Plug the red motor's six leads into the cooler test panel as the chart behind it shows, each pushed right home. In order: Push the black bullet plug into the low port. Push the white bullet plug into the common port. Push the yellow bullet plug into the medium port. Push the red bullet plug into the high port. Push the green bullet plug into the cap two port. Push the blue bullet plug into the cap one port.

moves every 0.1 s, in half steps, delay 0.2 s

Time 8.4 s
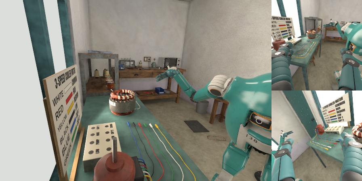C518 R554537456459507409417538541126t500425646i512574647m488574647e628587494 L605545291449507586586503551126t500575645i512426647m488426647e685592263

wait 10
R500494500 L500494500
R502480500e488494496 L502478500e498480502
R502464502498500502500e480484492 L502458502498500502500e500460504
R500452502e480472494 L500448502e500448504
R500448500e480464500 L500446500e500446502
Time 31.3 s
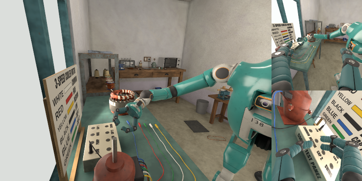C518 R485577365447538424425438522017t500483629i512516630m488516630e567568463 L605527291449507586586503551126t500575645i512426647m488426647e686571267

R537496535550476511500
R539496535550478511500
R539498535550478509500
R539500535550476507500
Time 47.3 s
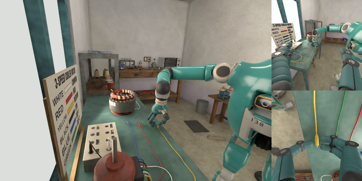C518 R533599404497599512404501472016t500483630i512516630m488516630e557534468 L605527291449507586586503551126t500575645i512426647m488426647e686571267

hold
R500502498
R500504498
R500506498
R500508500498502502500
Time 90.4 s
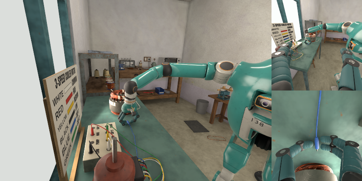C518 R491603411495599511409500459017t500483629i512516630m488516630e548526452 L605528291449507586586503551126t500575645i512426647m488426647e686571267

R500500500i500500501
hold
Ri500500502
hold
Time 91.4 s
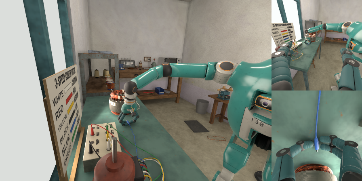C518 R491603411495599511409500459011t500485629i512513630m488514630e548526452 L605528291449507586586503551126t500575645i512426647m488426647e686571267

R500500500500502500500i500496500m500495500
Rt500499500i500500501m500499500
R500502502500500500500t500504497i500497498m500497498
Rt500510493i500493495m500493495
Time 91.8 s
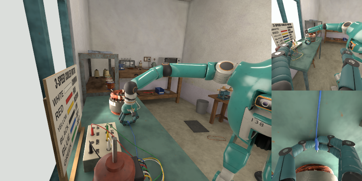C518 R491603411495599511408500460005t500488630i512510630m488510631e548526452 L605528291449507586586503551126t500575645i512426647m488426647e686571267

Rt500514490i500489493m500489493
Rt500512492
Rt500513492i500489495m500488494
hold
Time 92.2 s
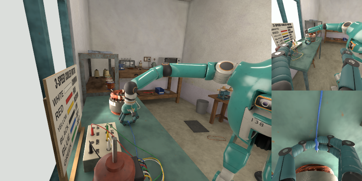C518 R491603411495599511408500460004t500489628i512509629m488510630e548526452 L605528291449507586586503551126t500575645i512426647m488426647e686571267

Ri500489494
R500498498t500514491i500488494m500488493
R498480498496498506500
R496458496492498516500
R490442494485504528500
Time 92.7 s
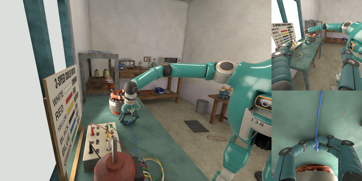C518 R491603411495599511409499460003t500489629i512508630m488510630e548525454 L605528291449507586586503551126t500575645i512426647m488426647e686571267

R484436486477508538500
R480438482473512541500
R476446480469516537500
R474454481465518533500
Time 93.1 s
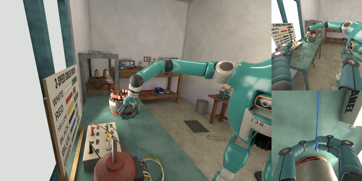C518 R488592409475597500410477463003t500489629i512508630m488510630e553518462 L605528291449507586586503551126t500575645i512426647m488426647e686571267

R472458479461518531500
R470462477456518525500
R468466475454516521500
R466472475452514517500
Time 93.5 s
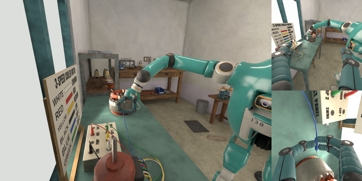C518 R482580404450584481416447486003t500489629i512508630m488510630e558511469 L605528291449507586586503551126t500575645i512426647m488426647e686571267

R463476473450514515500
R461480473450512511500
R461484471448510507500
R461488471448508503500
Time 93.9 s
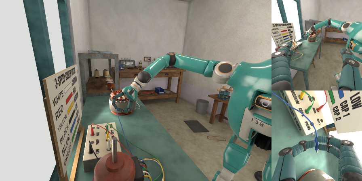C518 R474573397436566460424437517003t500489629i512508630m488510630e560510472 L605528291449507586586503551126t500575645i512426647m488426647e686571267

R461492471448506499500
R459496471448506497500
R459500471448506497500
R459506471448506495500
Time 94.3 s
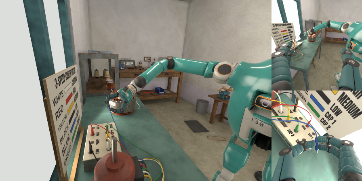C518 R466570390432545442427448545003t500489629i512508630m488510630e558518470 L605528291449507586586503551126t500575645i512426647m488426647e686571267

R457512471448506493500
R457518467448506493500e485582452
R459526467452506491500e485578442
R470534475466506491500
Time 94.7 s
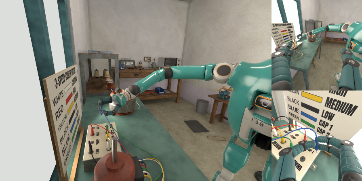C518 R457570383431523431427474564003t500489629i512508630m488510630e555534465 L605528291449507586586503551126t500575645i512426647m488426647e686571267

R482538480482506492500
R492524490492504496500
hold
hold
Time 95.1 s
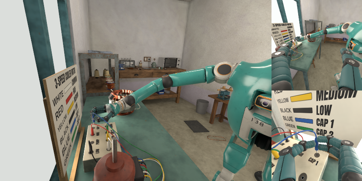C518 R450578377429509430429498571003t500489629i512508630m488510630e552548453 L605528291449507586586503551126t500575645i512426647m488426647e687571267

hold
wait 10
R498504500
R498508502498500498500
R498510502
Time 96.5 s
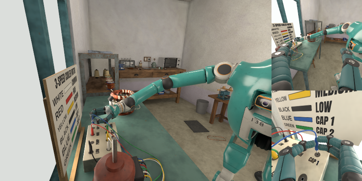C518 R450578377429509430430498571003t500489629i512508630m488510630e552549454 L605528291449507586586503551126t500575645i512426647m488426647e686571267

R498510500
R500512500
R500512500
R500512500
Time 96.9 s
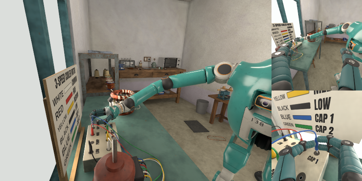C518 R449580377429509430430499571003t500489629i512508630m488510630e552549452 L605528291449507586586503551126t500575645i512426647m488426647e686571267

R500516500
R502518502
R502518502
R502522502502500498500
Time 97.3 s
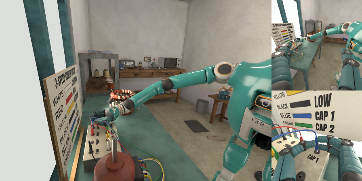C518 R449581377429508430430499571003t500489629i512508630m488510630e552550451 L605528291449507586586503551126t500575645i512426647m488426647e687571267

R500520502
R500524502
R502528502
R502532502
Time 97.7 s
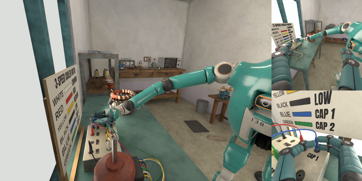C518 R449583377429508430429499571003t500489629i512508630m488510631e552551450 L605528291449507586586503551126t500575645i512426647m488426647e687571267

R502536504504500496500
R502532504
R502536504
R502542502
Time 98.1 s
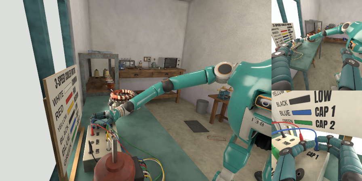C518 R449584377430508429429500571003t500489629i512508631m488510631e552552449 L605528291449507586586503551126t500575645i512426647m488426647e687571267

R498504500500500498500
R500502502502500498500
hold
R500504502 L500498500
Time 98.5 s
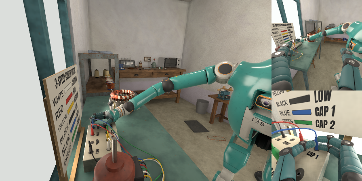C518 R449584377430508429429500571003t500489629i512508630m488510630e552551450 L605528291449507586586502551126t500575645i512426647m488426647e687571267

hold
hold
R502506502
R502510502
